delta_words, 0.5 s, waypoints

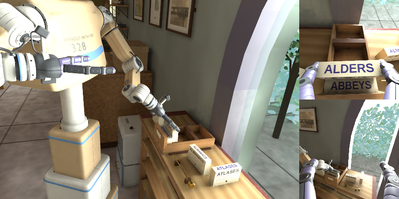R -132 146 551, 80 7 60, 60 -2 -80, 126, tips 0 -74 146, 0 74 147. L 139 533 940, 69 71 15, 28 -7 -96, 119, tips 0 68 147, 0 -68 148. Base. Camera 667, 2 40 92, 100 -5 0

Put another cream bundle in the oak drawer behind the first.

R right 0 tipaway 0 L right 1 down 34 near 6 tipaway 4 tipleft 1 close 15t500475503i500540503 B500500500
